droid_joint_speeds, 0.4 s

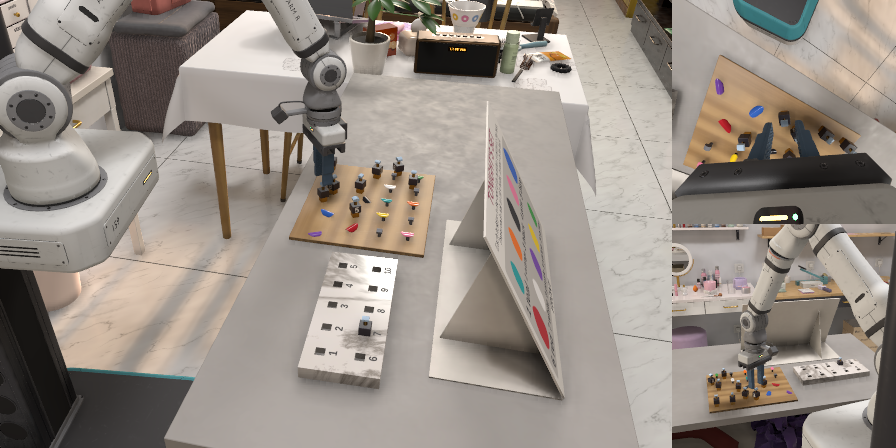R joints -27 38 113 0 28 -1, 495 222 72, 0 0 -100, -47 88 0, 31. Torso joints 543. Base. Camera 606 -848 699, -6 82 -57, 100 9 1

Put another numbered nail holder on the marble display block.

[0.00, 0.14, -0.01, 0.00, -0.13, -0.02, 0.72, 0.000, 0.000, 0.000, 0.000]
